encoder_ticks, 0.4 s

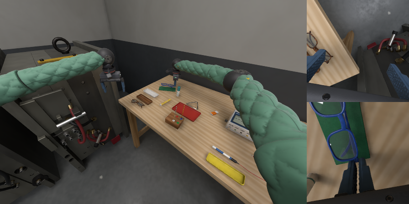R joints 90 28 -97 52 -88 85 -50, 1042 -308 848, -1 -5 -100, 96 -27 0, 6. L joints 90 46 -81 106 92 -98 60, 760 195 987, 0 0 -100, 0 100 0, 110. Torso joints 575. Camera 152 -8 1346, 78 -7 -62, -9 -100 0
3069,2370,941,2645,1047,3018,1478,6,3073,2572,1122,3258,3094,931,2736,110,575

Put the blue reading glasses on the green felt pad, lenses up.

3066,2350,920,2627,1025,3029,1480,0,3073,2572,1123,3259,3095,931,2737,110,575
